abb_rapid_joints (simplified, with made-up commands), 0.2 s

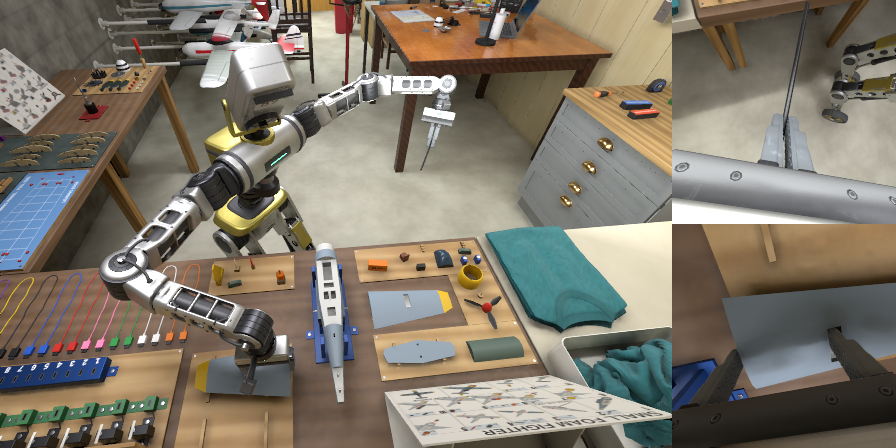R joints 111 76 -118 94 95 -82 68, 415 -443 45, -1 0 -100, -78 -62 0, 97. L joints 118 74 -112 61 127 -99 -89, 433 481 176, 10 -53 -84, -98 -18 0, 5. Torso joints 374. Base. Camera 706 -600 851, -37 58 -72, 84 54 0
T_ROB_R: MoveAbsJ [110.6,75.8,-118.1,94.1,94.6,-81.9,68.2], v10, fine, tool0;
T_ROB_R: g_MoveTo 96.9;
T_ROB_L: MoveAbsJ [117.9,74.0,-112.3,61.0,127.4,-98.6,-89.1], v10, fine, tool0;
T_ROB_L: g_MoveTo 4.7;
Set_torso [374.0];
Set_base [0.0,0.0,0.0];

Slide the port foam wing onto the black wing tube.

T_ROB_R: MoveAbsJ [114.6,76.0,-114.3,93.9,95.9,-89.7,68.1], v300, fine, tool0;
T_ROB_R: g_MoveTo 96.5;
T_ROB_L: g_MoveTo 0.2;
